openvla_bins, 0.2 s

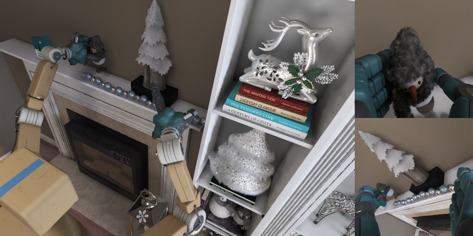R -34 -54 915, -5 -60 80, 58 63 51, 156, tips 0 -96 181, 43 93 184, 14 93 184, -14 93 184, -43 93 184. L -472 -389 1303, 51 -31 81, 76 61 -24, 67, tips 0 49 180, 43 -44 184, 14 -44 184, -14 -44 184, -43 -44 184. Camera 2107, 8 -75 -66

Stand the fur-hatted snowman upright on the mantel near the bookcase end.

128 128 128 128 128 128 255 128 128 128 128 128 128 128 128 128 128 128 128 128 128 128 154 141 102 126 131 135 85 128 128 128 128 128 128 128 128 128 128 128 128 128 128 128
